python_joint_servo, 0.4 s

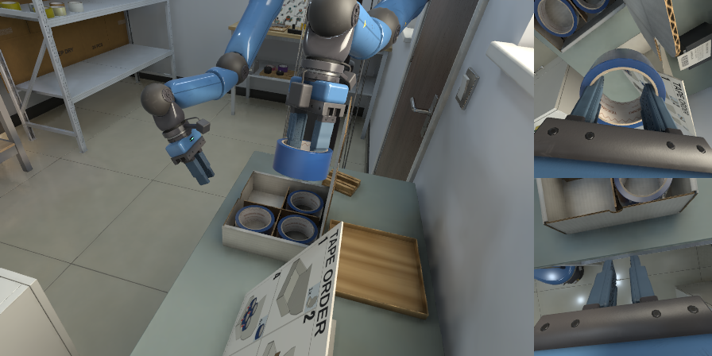R joints 13 42 56 30 -103 83, 656 -234 103, 0 50 -87, 100 0 0, 22. L joints -16 72 36 -4 -91 -27, 793 24 316, 31 -2 -95, 64 74 20, 51. Torso joints 721. Base. Camera 1283 68 607, -79 -17 -59, -26 96 7
right.servo_j([0.221, 0.731, 0.980, 0.523, -1.800, 1.447])
right.gripper.move(0.022)
left.servo_j([-0.284, 1.264, 0.636, -0.073, -1.587, -0.468])
left.gripper.move(0.051)
torso.move(0.721)
base.move(0.000, 0.000, 0.000)

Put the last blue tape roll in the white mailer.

right.servo_j([0.221, 0.731, 0.981, 0.524, -1.801, 1.447])
left.servo_j([-0.379, 1.065, 0.863, -0.067, -1.763, -0.361])
left.gripper.move(0.055)
